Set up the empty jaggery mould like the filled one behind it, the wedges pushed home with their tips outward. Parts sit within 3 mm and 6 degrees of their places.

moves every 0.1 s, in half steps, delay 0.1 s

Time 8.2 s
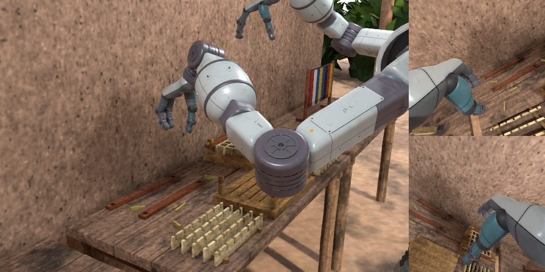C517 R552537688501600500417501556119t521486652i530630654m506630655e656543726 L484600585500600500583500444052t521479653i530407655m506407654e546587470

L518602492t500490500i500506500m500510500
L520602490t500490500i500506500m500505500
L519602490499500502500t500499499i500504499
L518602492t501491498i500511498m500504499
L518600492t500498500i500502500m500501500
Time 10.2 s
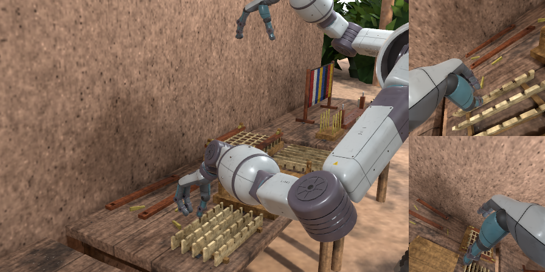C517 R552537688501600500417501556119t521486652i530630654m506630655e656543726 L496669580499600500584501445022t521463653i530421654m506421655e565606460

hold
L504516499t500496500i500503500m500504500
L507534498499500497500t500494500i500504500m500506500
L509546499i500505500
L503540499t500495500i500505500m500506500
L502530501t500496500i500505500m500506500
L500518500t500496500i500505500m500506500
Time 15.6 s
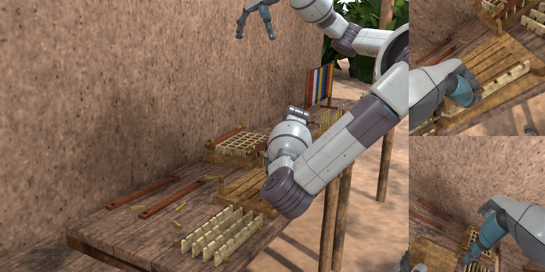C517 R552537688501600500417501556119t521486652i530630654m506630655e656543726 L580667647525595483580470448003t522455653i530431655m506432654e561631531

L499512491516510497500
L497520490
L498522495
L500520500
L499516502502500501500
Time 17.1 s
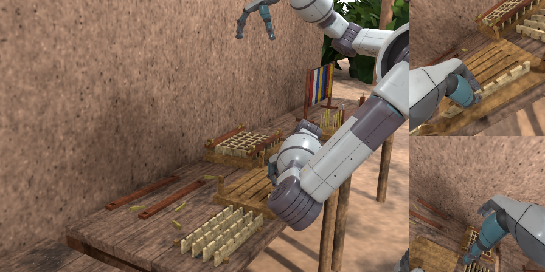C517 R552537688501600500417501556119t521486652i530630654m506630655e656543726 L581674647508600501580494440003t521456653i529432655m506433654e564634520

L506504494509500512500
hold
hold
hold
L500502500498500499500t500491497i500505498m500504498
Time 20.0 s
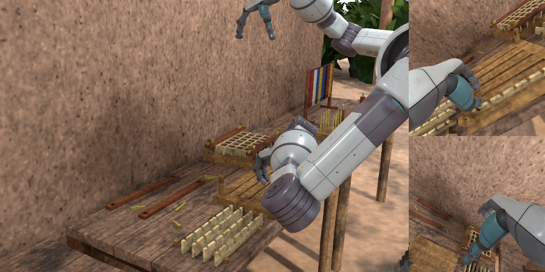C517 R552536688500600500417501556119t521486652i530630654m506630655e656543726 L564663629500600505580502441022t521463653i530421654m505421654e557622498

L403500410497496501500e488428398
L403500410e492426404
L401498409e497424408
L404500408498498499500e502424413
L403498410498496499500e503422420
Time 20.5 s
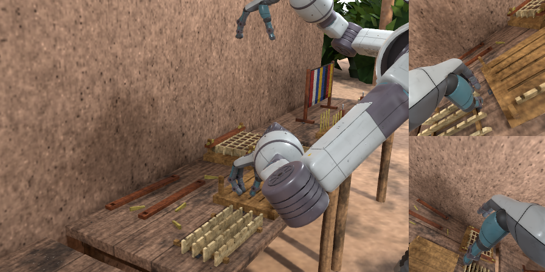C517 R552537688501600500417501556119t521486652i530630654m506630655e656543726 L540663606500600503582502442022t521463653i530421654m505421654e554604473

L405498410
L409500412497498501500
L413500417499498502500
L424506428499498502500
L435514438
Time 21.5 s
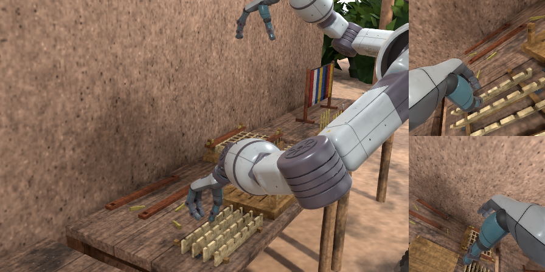C517 R552537688501600500417501556119t521486652i530630654m506630655e656543726 L505671574499600500583501445022t521464653i530420654m505421654e558584452

hold
hold
L500500500
hold
hold
L500510500t500496500i500503500m500503500
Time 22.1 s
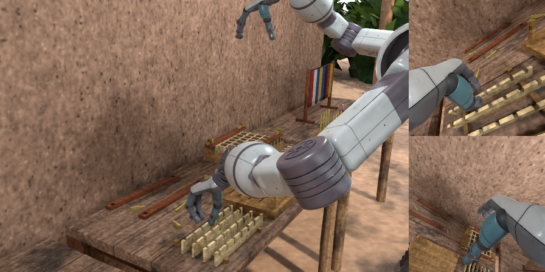C517 R552537688501600500417501556119t521486652i530630654m506630655e656543726 L505673574499600501584501445022t521463653i530420654m505421654e558584452

L500520500499502497500t500494500i500505500m500504500
L500526500t500494500m500504500
L499524502t500495500i500505500m500504500
L500518500t500495500i500505500m500504500
L500512500t500495500i500505500m500504500
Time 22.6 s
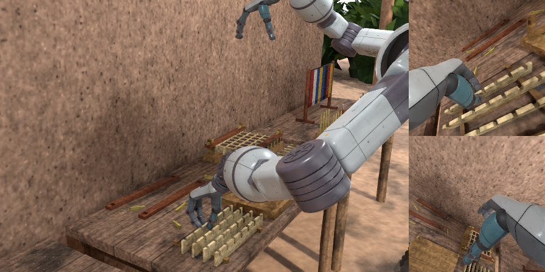C517 R552537688501600500417501556119t521486652i530630654m506630655e656543726 L505678575500600500583500444009t521456654i530427655m505427654e558586453

Lt500495500i500505500m500504500
Lt500497499i500501499m501500500
Lt501493497i499503498m501501499
Lt501488495i499506497m500502498
Lt501488496i499508498m500504499
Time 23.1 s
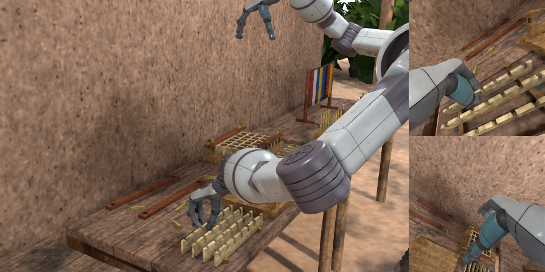C517 R552537688501600500417501556119t521486652i530630654m506630655e656543726 L505679575500600500583500444004t521454653i530429654m506428654e558587453

Lm500504499
hold
Li500507497
hold
L500490500
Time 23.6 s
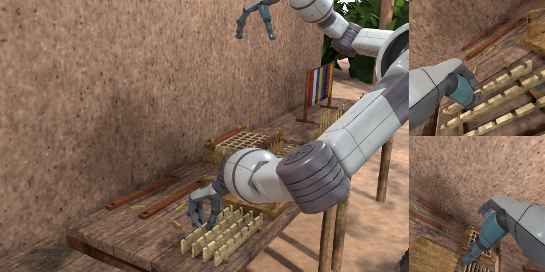C517 R552537688501600500417501556119t521486652i530630654m506630655e656543726 L505679575500600500583500445003t521453653i529430654m506429654e558587454

L500474500
L504452506
L514436516499500497500
L529436538497500497500
L548452562496500494500
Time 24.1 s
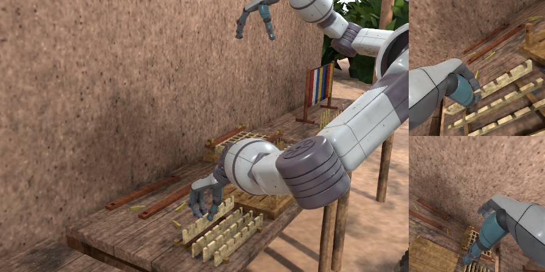C517 R552536688501600500417501556119t521486652i530630654m506630655e656543726 L507669576501600500583499445003t521453653i530430654m506429654e557584453

L567474586495500492500e474544559
L579490599493500489500e472560577
L583498605493500491500e474568590
L585502605493500491500e478572601
L583500605495500492500e481568606
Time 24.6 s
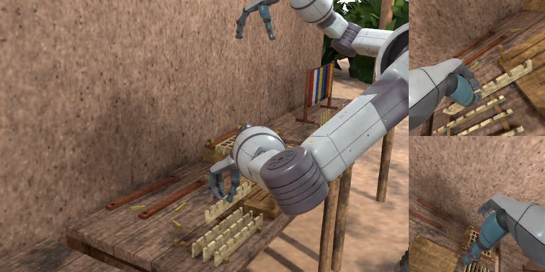C517 R552537688501600500417501556119t521486652i530630654m506630655e656543726 L525664598507600495583491445003t521453653i530430654m506429654e552595468

L585500605495500490500e485566612
L586502603493500489500e489564617
L583498607493500489500e494556623
L583500605493500491500e499550627
L584502603493500491500e503546627
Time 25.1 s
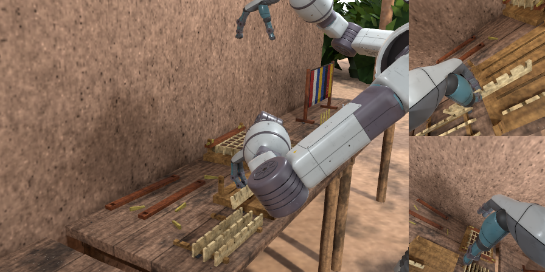C517 R552536688501600500417501556119t521486652i530630654m506630655e656543726 L547664624516598490582481446003t521453653i530430654m506429654e548611496

L578502596495500492500e508540620
L571500587496500492500e512532608
L560498575496500492500e515524593
L553500564e516518580
L542508549498500495500
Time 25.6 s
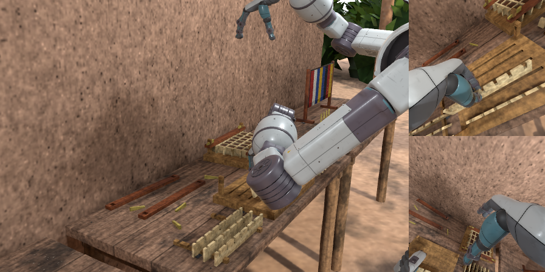C517 R552536688501600500417501556119t521486652i530630654m506630655e656543726 L565664646523596485580472447003t521453653i530430654m506429654e551620525

L531518537
L517524523499500497500
L507524509
L502518501
L501510498
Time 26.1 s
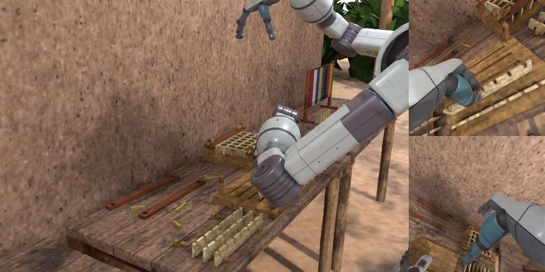C517 R552537688501600500417501556119t521486652i530630654m506630655e656543726 L571668653525595483580470448003t521453653i530430654m506429654e554624535

hold
hold
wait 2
Lt502490497m500504498
hold
hold
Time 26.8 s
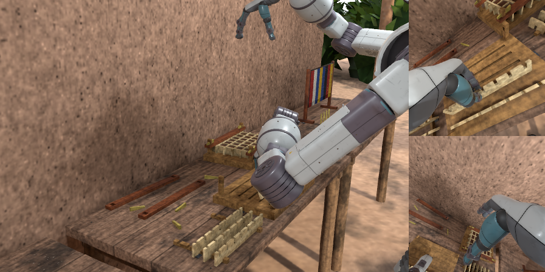C517 R552537688501600500417501556119t521486652i530630654m506630655e656543726 L571669653525595484580470448003t521453653i530430654m506429654e555624534

L500508500502502505500
L503514499505504510500
L503516499505502508500
L500512500
L497508503
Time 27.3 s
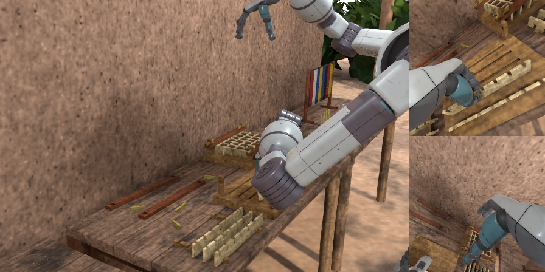C517 R552537688501600500417501556119t521486652i530630654m506630655e656543726 L571671653520597486580475446003t521453653i530430654m506429654e555625533

L497506503
L495502507499500502500
L498502506502500505500
L505502504508500513500
L510504497512500519500
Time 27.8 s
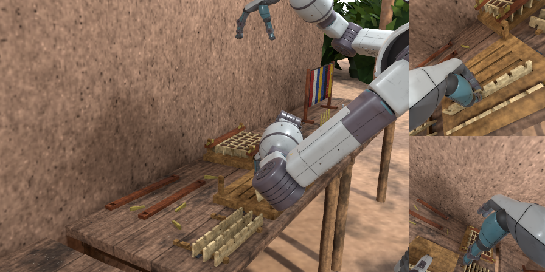C517 R552537688501600500417501556119t521486652i530630654m506630655e656543726 L571673654519597487581477446003t521453653i530430654m506429654e555626533

L515504493515500524500e506506477
L516506491516500525500e507508475
L514506490515500523500
L512508490513500517500
L506504496509500512500
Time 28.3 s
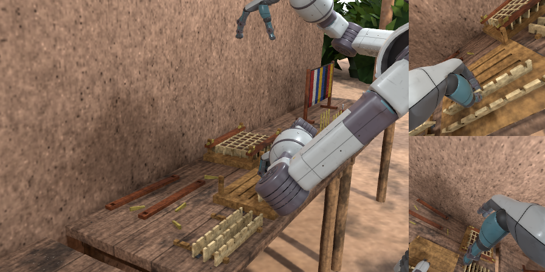C517 R552537688501600500417501556119t521486652i530630654m506630655e656543726 L573674653500600499583499444003t521453653i530430654m506429654e557628528

hold
hold
hold
L500504500498500499500t501495499i500503499m500502499
Lt500501500i500500501m500501500
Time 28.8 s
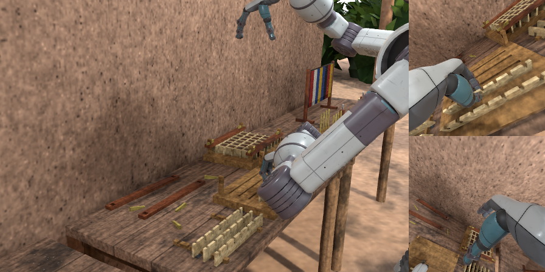C517 R552537688501600500417501556119t521486652i530630654m506630655e656543726 L574674652495600503583506444003t521453653i530430654m506429654e558629526

Li500499500m500499500
L498502499
Lt500500499i500499500m500498500
Lt500501500i500498500m500498500
Lt500505500i500495500m500495500
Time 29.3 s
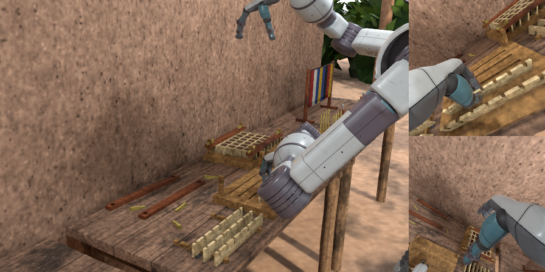C517 R552537688501600500417501556119t521486652i530630654m506630655e656543726 L573674652495600502583505444007t521455653i530428654m506428654e558629526

Lt500508500i500493500m500494500
Li500495500
hold
hold
hold
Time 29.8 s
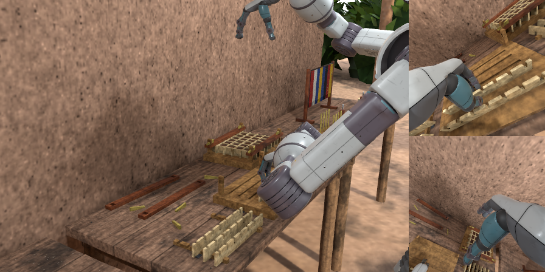C517 R552537688501600500417501556119t521486652i530630654m506630655e656543726 L573674652495600502583505444022t521463653i530421654m505421654e558629526

hold
L502498501
L500486500
L500470500
L493464491
L485470477e482480479
L470480459e478476456
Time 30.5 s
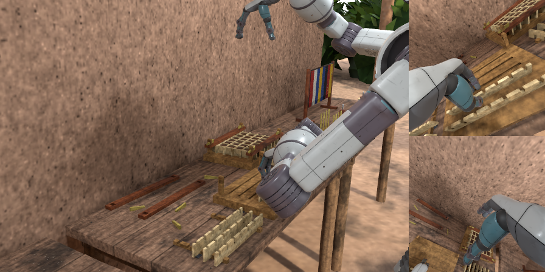C517 R552536688501600500417501556119t521486652i530630654m506630655e656543726 L573669652495600502583505444022t521463653i530421654m505421654e557628526

L457490442e479472435
L446498425e481470412
L435500409499500497500e481458393
L428500399e483448381
L426500394e487440376
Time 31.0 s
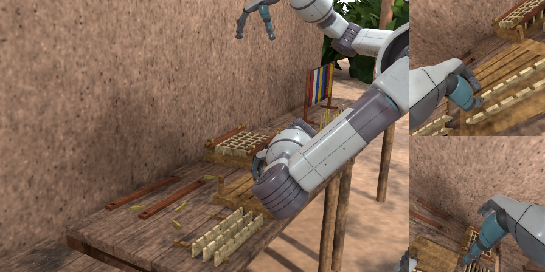C517 R552537688501600500417501556119t521486652i530630654m506630655e656543726 L562667636495600502583505444022t521463653i530421654m505421654e552620509

L424500392e491434378
L424498392e497430380
L422498391499500497500e503424386
L422500391e508420390
L422498391e511416398
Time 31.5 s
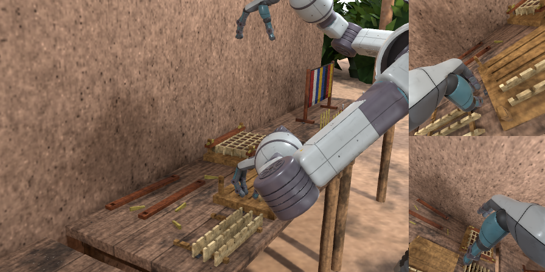C517 R552537688501600500417501556119t521486652i530630654m506630655e656543726 L543667609497600501583504444022t521463653i530421654m505421654e550603478

L424500392501498498500e518416404
L425498396501498498500e520418416
L429498402e520424426
L440502412e519434441
L448500426
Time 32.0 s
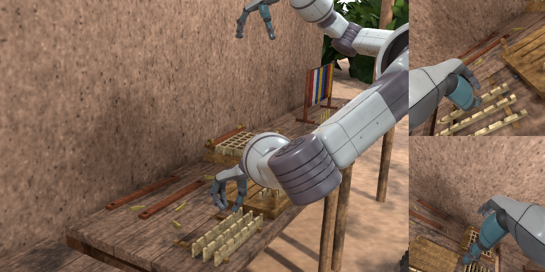C517 R552536688500600500417501556119t521486652i530630654m506630655e656543726 L524667583498600501583502444022t521463653i530421654m505421654e554583455

L457504444
L471518457498500499500
L482526472
L491526488
L497520497
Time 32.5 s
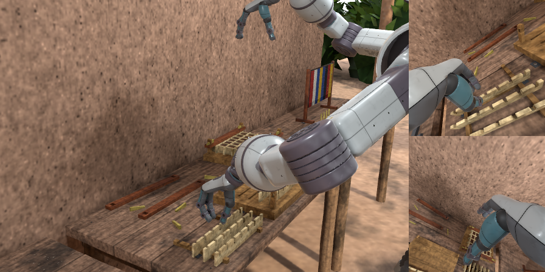C517 R552537688501600500417501556119t521486652i530630654m506630655e656543726 L514670569498600501583502444022t521463653i530421654m505421654e558574447

L500510500
hold
hold
hold
hold
L500512500501500498500t500497500i500503500m500503500
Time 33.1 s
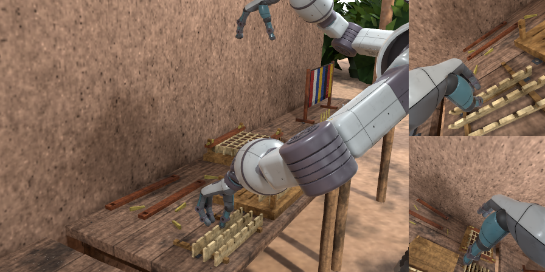C517 R552537688501600500417501556119t521486652i530630654m506630655e656543726 L514672569498600501583502445022t521463653i530421654m505421654e558575447

L499522502499498497500t500495500i500504500m500505500
L500528500i500505500
L500524500499500497500t500496500i500505500m500505500
L498518499t500497500i500505500m500505500
L499510502t500497500i500505500m500505500
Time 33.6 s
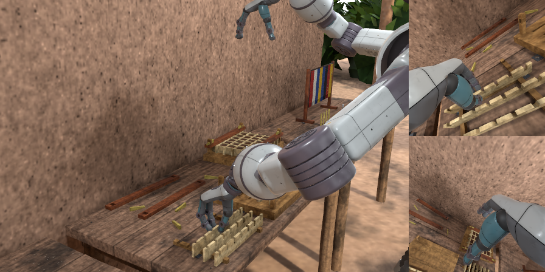C517 R552537688501600500417501556119t521486652i530630654m506630655e656543726 L514677569500600500583500445010t521458653i530427655m505427654e558578449

Lt500497500i500505500m500505500
Lt500501500i500505500m501500500
Lt500497499i500502499m500501499
Lt501492498i500503498m500502499
Lt501487496i500505497m500503498
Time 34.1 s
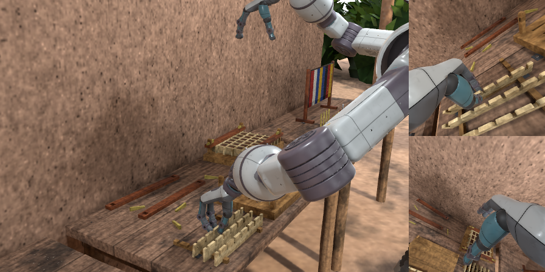C517 R552537688501600500417501556119t521486652i530630654m506630655e656543726 L514678569500600500583500445006t521457653i530432655m506431654e558578449

Li500506498
Li500507498m500504499
Lt501490497i500508497m500505498
hold
L502492501
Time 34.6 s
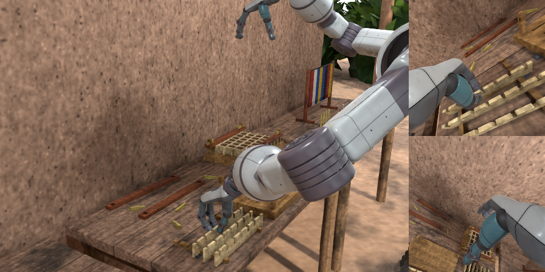C517 R552537688501600500417501556119t521486652i530630654m506630655e656543726 L514678569500600500583500445003t521455653i530432654m505431654e558578449

L502478505
L507464515
L516458527
L523452542
L530440558e480508527
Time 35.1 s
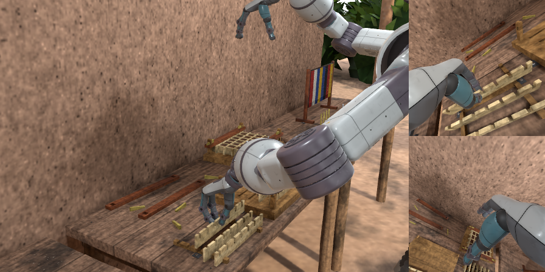C517 R552536688501600500417501556119t521486652i530630654m506630655e656543726 L516671573500600500583500445003t521455653i530432654m505431654e557577449

L537440575499500497500e472520543
L545454587496500494500e467538562
L552474602493500491500e462560586
L555488611491500488500e460570605
L559498619492500487500e460574622
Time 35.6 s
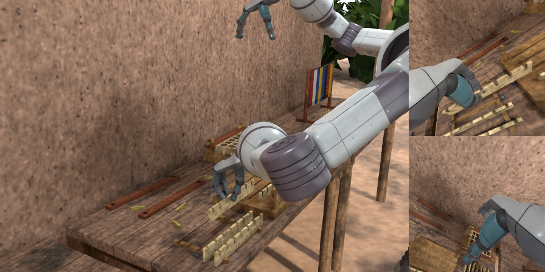C517 R552536688501600500417501556119t521486652i530630654m506630655e656543726 L527660593504600497583495445003t521455653i530432654m505431654e550585462

L561502624490500486500e464570634
L564500628490500486500e471564645
L564498628490500486500e478556649
L563502621490500486500e486548646
L557502612491500488500e491538635
